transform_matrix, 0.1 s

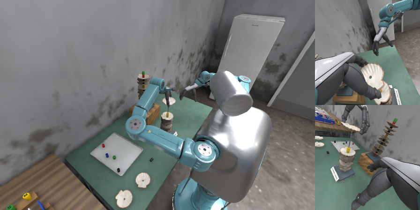R 431 -253 267, -17 25 -95, 83 55 0, 96, tips 15 -13 123, 24 106 124, 7 106 125. L 463 -34 352, -25 -17 -95, -56 83 0, 84, tips 15 1 124, 24 -99 125, 6 -97 125. Base. Camera 5 625 930, 51 -60 -61, -74 -67 4
right matrix: -0.528 0.832 -0.169 0.431 0.792 0.555 0.254 -0.253 0.305 0.001 -0.952 0.267; gripper: 0.096; thumb: 0.015 -0.013 0.123; index: 0.024 0.106 0.124; middle: 0.007 0.106 0.125
left matrix: -0.792 -0.556 -0.250 0.463 -0.531 0.831 -0.166 -0.034 0.300 0.001 -0.954 0.352; gripper: 0.084; thumb: 0.015 0.001 0.124; index: 0.024 -0.099 0.125; middle: 0.006 -0.097 0.125
base: 0.000 0.000 0.000

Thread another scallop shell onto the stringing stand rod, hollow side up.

right matrix: -0.528 0.832 -0.169 0.431 0.792 0.555 0.254 -0.253 0.305 0.000 -0.952 0.267; thumb: 0.015 -0.012 0.123; middle: 0.006 0.106 0.125
left matrix: -0.792 -0.557 -0.251 0.464 -0.531 0.831 -0.166 -0.033 0.301 0.001 -0.954 0.346; gripper: 0.069; thumb: 0.016 -0.014 0.126; index: 0.022 -0.087 0.127; middle: 0.006 -0.093 0.125
